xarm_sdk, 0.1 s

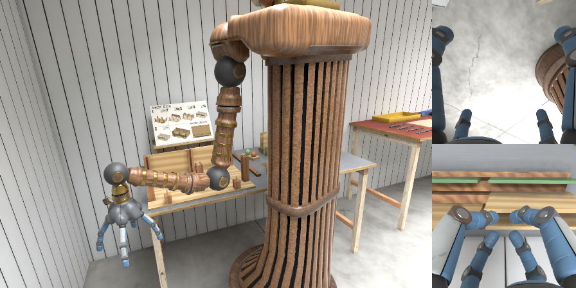R 472 -700 237, -1 1 -100, 91 41 0, 33, tips 0 -26 179, 26 -1 178, 0 26 179, -27 0 178. L 160 719 80, 0 0 -100, 89 -45 0, 195, tips 0 110 179, 110 0 179, 0 -110 179, -110 0 179. Base. Camera -666 903 683, 76 -58 -30, -62 -78 -7
right.set_servo_cartesian([471.7, -700.5, 237.1, -179.9, -0.7, 114.4])
right.set_gripper_position(142)
right.move_thumb(0.0, -25.9, 178.6)
right.move_index(25.8, -0.5, 178.4)
right.move_middle(-0.3, 26.4, 178.6)
right.move_ring(-26.6, 0.3, 178.4)
left.set_servo_cartesian([160.2, 719.4, 80.4, -179.9, -0.2, 63.0])
left.set_gripper_position(850)
left.move_thumb(0.0, 109.7, 178.9)
left.move_index(109.8, 0.0, 178.8)
left.move_middle(0.0, -109.8, 178.8)
left.move_ring(-109.8, 0.0, 178.8)
base.move(0.0, 0.0, 0.0)

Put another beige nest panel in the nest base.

right.set_servo_cartesian([463.2, -754.8, 234.7, -179.8, -0.3, 114.4])
right.set_gripper_position(143)
right.move_thumb(0.0, -26.3, 178.4)
right.move_index(26.2, -0.4, 178.6)
right.move_middle(-0.3, 26.9, 178.1)
right.move_ring(-26.9, -0.2, 178.5)
left.set_servo_cartesian([160.2, 719.2, 79.6, -179.9, -0.1, 63.0])
